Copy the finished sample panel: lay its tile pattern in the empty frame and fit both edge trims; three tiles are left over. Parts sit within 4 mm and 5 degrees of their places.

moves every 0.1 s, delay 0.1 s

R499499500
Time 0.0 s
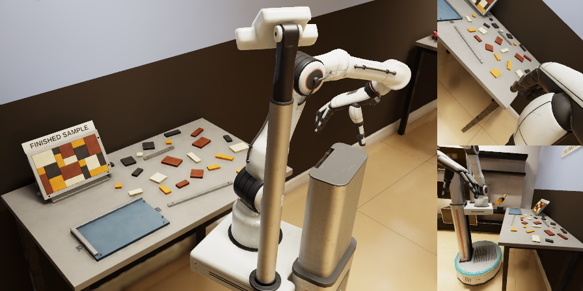C531 R615718626499600500417499555136t521485675i530648677m506649678r482650673l460647646e561630556

Ri499500500m500498500
Ri497500500m500473498r500485502l500497502
R498500500i494500500m501437479r501441491l502469509
Ri493500499m502425446r502417458l509424494
Rm503449440r503434425l510416453
Rm502480460r501474440l505452435
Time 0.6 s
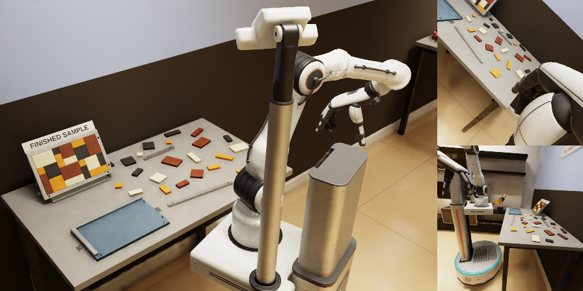C531 R615718626499600500417499555108t521484675i524647677m507581651r483585658l464604654e561630556

Rm501496486r501495474l502489452
Rm500499492r501500497l500500485
Rm500500494r501500497l501500497
R499497500r501500497l501500497
R498492500r500500497l500501496
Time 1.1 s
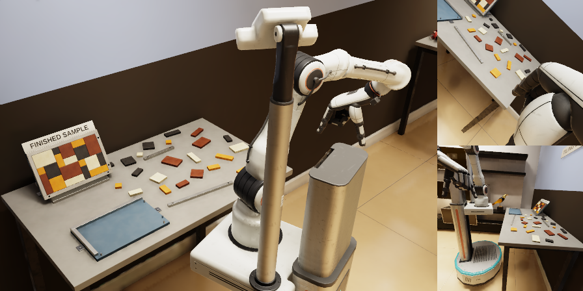C531 R615718626499600500417499555097t521484675i522643678m509562607r486557599l470554589e561630556

R498492500r500500497l500500498
Rl500501499
Rr500500498
hold
hold
hold
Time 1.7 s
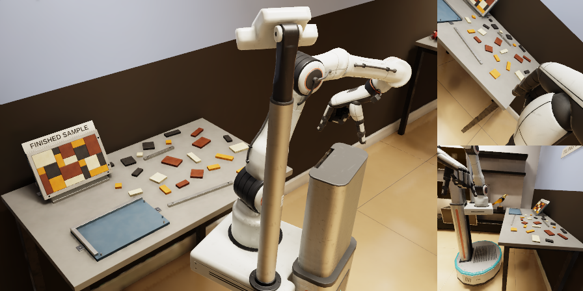C531 R614716626499600500417499555097t521484675i522643678m509562606r486557594l470556585e560630556

hold
R498499500
hold
R498499500
R498499500
hold
B500499499
B500493496
B499482490
B498469484
R501500502499500500500 B498459478
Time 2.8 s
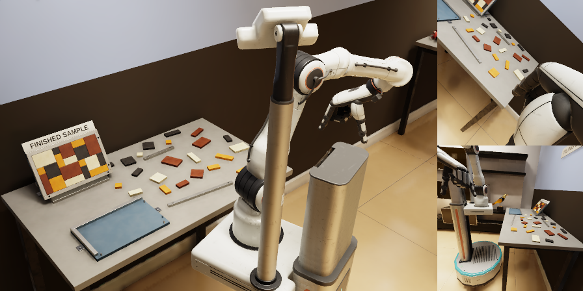C531 R617715627500600501417499556097t521484675i522643678m509562606r486557594l470556585e562630558

B498450473
R500500501 B497443469
B496439467
B495438465
B496438465
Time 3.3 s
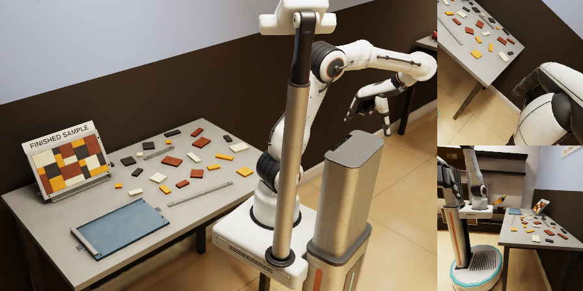C531 R645715642500600500424500565097t521484675i522643678m509562606r486557594l470556585e582630579

B496441468
B497445470
B497452474
B498463479
B499474485
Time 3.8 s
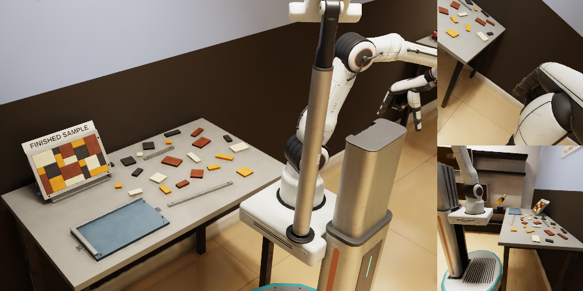C531 R677715654499600500432500573097t521484675i522643678m509562606r486557594l470556585e608630599

B500486492
hold
hold
hold
hold
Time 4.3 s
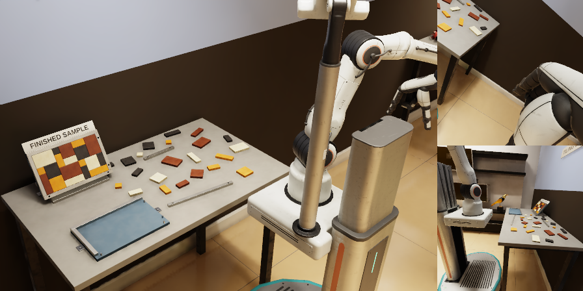C531 R685715656500600500434500575097t521484675i522643678m509562606r486557594l470556585e614630603

hold
R498502500
R498506500e500507500
R499511500e500514500
R499516500e500519500
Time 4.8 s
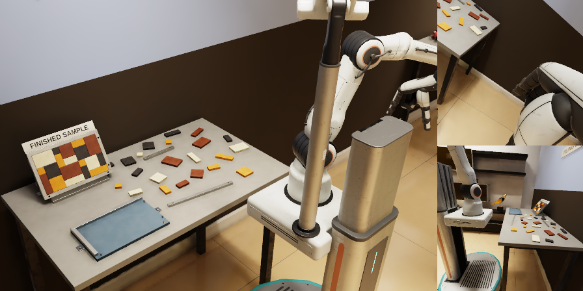C531 R685717656500600500434500575097t521484675i522643678m509562606r486557594l470556585e614631603

R499520500e500520500
R498525500e501521500
R498525500e501521500
R499522500e500521500
R499520499e500521500
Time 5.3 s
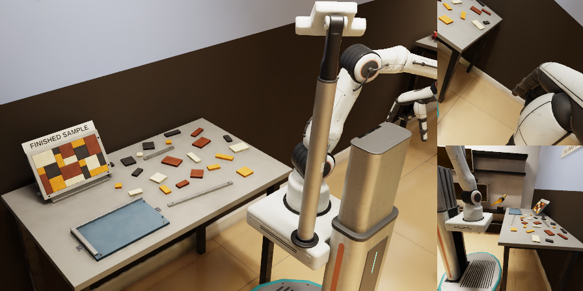C531 R685729656500600500434500575097t521484675i522643678m509562606r486557594l470556585e614642603

R499520499e500521500
R498520500e500521500
R498520500e500521500
R499519500e500521500
R499519500e500520500
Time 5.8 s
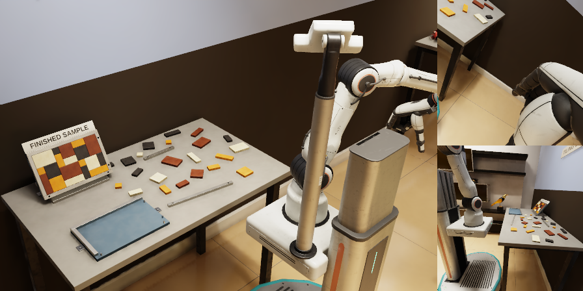C531 R685741656500600500434500575097t521484675i522643678m509562606r486557594l470556585e614654603

R499520500e500520500
R498520500e500520500
R498519500e500520500
R499518500e500520500
R499519500e500521500
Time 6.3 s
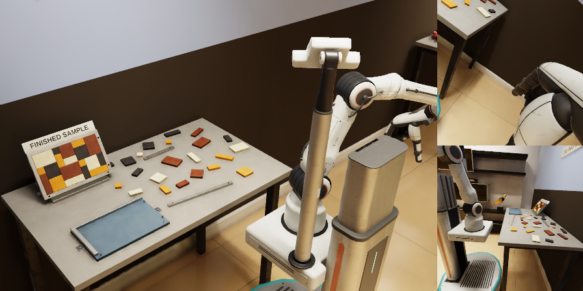C531 R685752656500600500434500575097t521484675i522643678m509562606r486557594l470556585e614665603

R499520500e500521500
R499520500e500521500
R499519500e500520500
R499517500e500520500
R498513500e499519500
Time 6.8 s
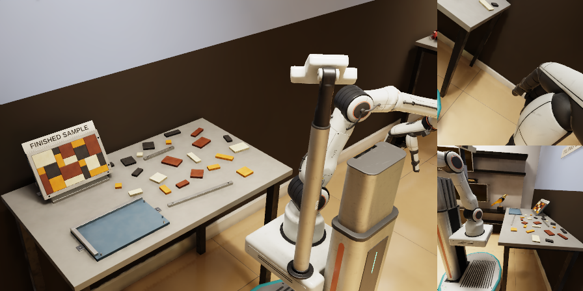C531 R685763656500600500434500575097t521484675i522643678m509562606r486557594l470556585e614676603

R498507500e499512500
hold
hold
hold
R499500500
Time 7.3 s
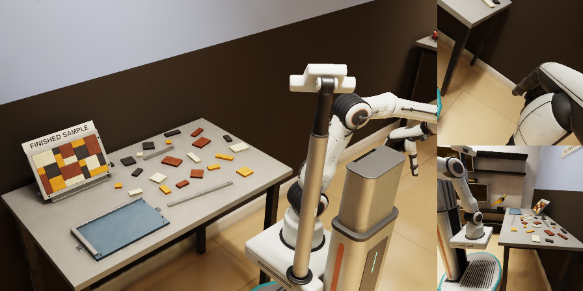C531 R685767656500600500434500575097t521484675i522643678m509562606r486557594l470556585e614682603

hold
R495500501t500504501i500498500
R484501505t500509501i500492500
R472501509500501500500t500513501i500492499
R460501513t500513500i500493498
R452501516501501500500t500512500i500492499
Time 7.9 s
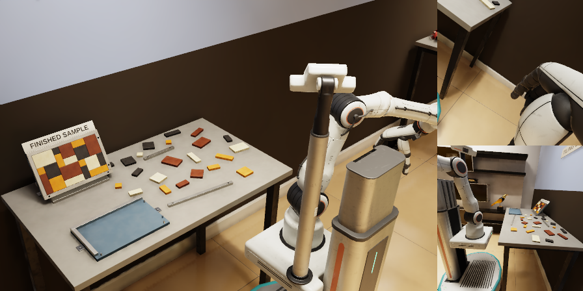C531 R676768659500600500435500576079t522496677i522633678m509562606r486557594l470556585e609680602

R449501516501502500500t500512500i500488500
R449501516t500513500i500486500
R449501516501501501500t500512500i500486497
R449501516502502501500t500510499i500487489
R449501516t500509494i500494494
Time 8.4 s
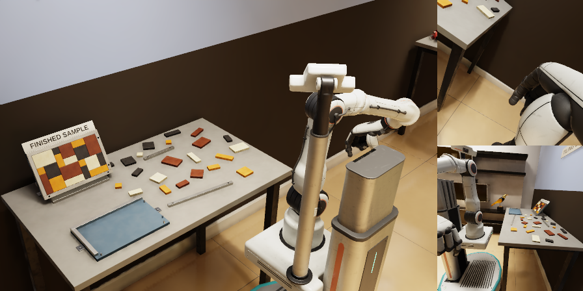C531 R649768669500600500437500578049t522516677i522612675m509562606r486557594l470556585e590677596

R450500516501501501500t500508492i499499498
R449500517501502501500t500508501i500492499m500500497r500500498l501500498
R449500517502502501500t500495506i500499497m500500499r499500500l501500500
R448500517t500496502r500500501
R449500517502501501500t500499496r500500501l500500501
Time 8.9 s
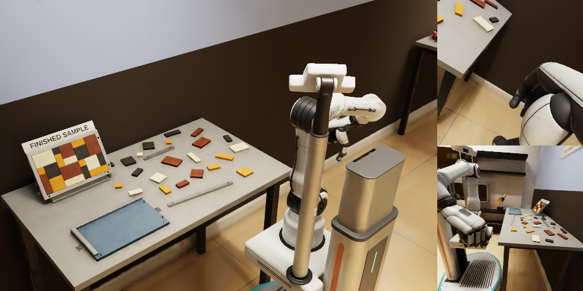C531 R621769679500600500440500580039t522523676i522605668m509562604r486557593l470556584e577677585

R449500517502502502500t500504491m500500501
R449500517503502502500t500509496i501493499m500500499r500500499l500500499
R449500516t500499499i500499500m500500501l501500500
R450500516502501501500t499498498i499502500r500501500
R450501517502502501500i499504500m500500501r500500501
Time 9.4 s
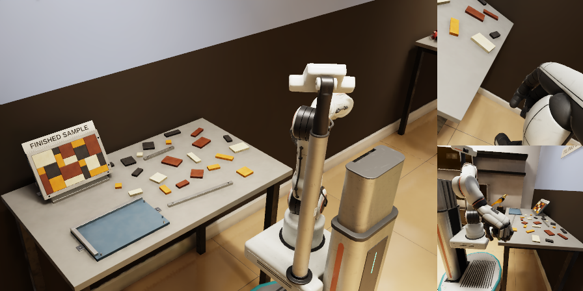C531 R594770690499600500442499581035t522527669i522605667m509562605r486557593l470556584e576679574

R450502517503502502500t500500497
R450503517t500500499
R449503517502502502500
R449503517
R449503517503501502500
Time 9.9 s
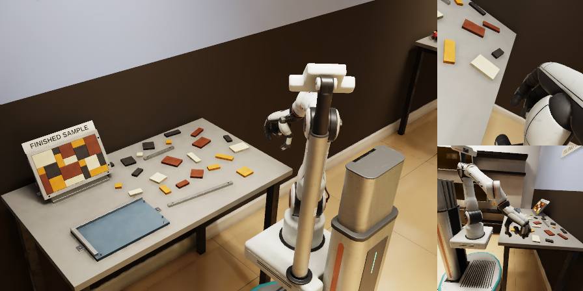C531 R566771700499600501445499583037t521526666i521607667m509562606r486557594l470556585e584679574

R450504517503501502500
R450504517502502502500
R451505517502502502500
R454505516
R463503512502501501500
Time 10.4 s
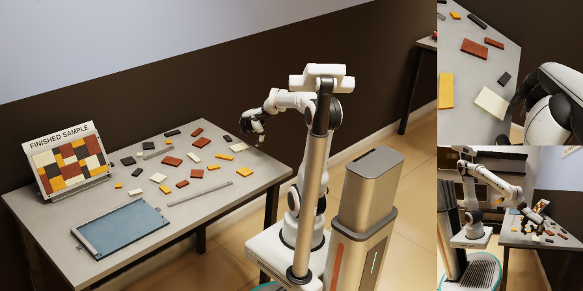C531 R539775710499600502447497585037t521526666i521607667m509562606r486557594l470556585e587677587

R475502508
R488500504
hold
hold
hold
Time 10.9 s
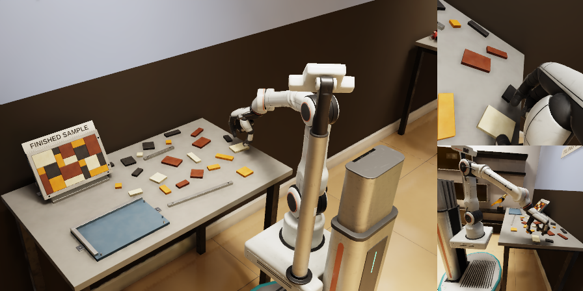C531 R530776713498600504448496585037t521526666i521607667m509562606r486557594l470556585e586677594

hold
hold
R501500500
R502500500
hold
hold
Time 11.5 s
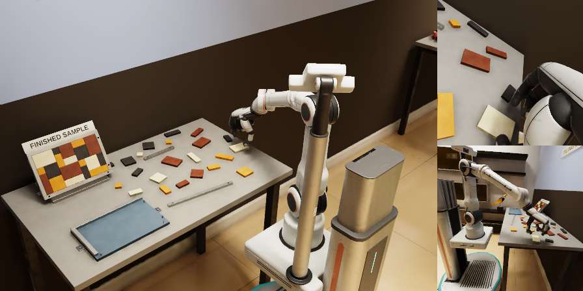C531 R531776714498600504448496585037t521526666i521607667m509562606r486557594l470556585e586677593

Rt500499501i500501502
R500501499t500499503i500502504
R499503498
R498504497
R497504497t500499501
R497503497
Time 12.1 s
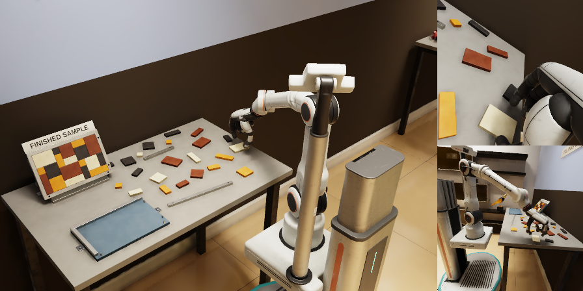C531 R530777713498600504448496585039t521525669i521609671m509562606r486557594l470556585e586677593

R499504498
R500504499
R500505500
R500505500
R500505500
